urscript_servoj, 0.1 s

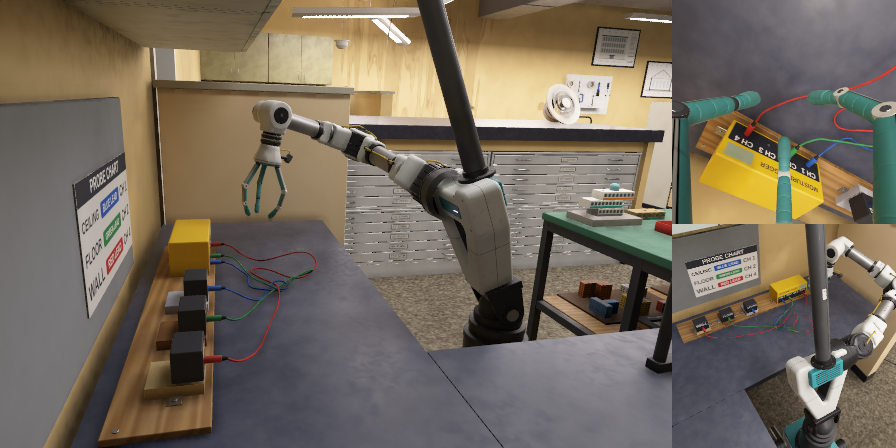R joints 143 70 -102 96 -80 96 109, 615 -357 875, 17 5 -98, -14 99 3, 59, tips 0 -36 199, 32 18 200, -31 18 200. Torso joints 103. Base. Camera 624 1034 1223, -17 -95 -26, -99 16 3
servoj([2.4922, 1.2149, -1.7812, 1.6761, -1.3907, 1.6709, 1.9011])
rq_move(169)
set_thumb([0.000, -0.036, 0.199])
set_index([0.032, 0.018, 0.200])
set_middle([-0.031, 0.018, 0.200])
set_torso([0.103])
set_base([0.000, 0.000, 0.0000])

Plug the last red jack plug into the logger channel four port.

halt
